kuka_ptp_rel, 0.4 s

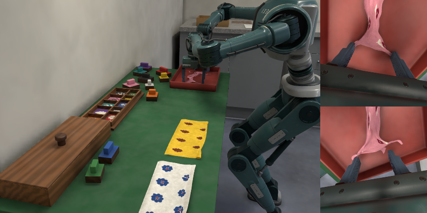R joints 90 36 -103 112 -95 78 -1, 397 -114 31, 0 0 -100, 98 -21 0, 64. L joints 73 30 -85 106 75 -91 -8, 412 78 19, 1 -1 -100, -99 -12 -1, 82. Torso joints 312. Base. Camera 218 1477 490, 23 -89 -40, -97 -25 0

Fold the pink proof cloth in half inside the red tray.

R: PTP_REL {A1 -0.03, A2 0.31, A3 -0.08, A4 1.71, A5 -0.60, A6 0.03, A7 2.55}
R: GRIP(60.8)
L: GRIP(82.4)
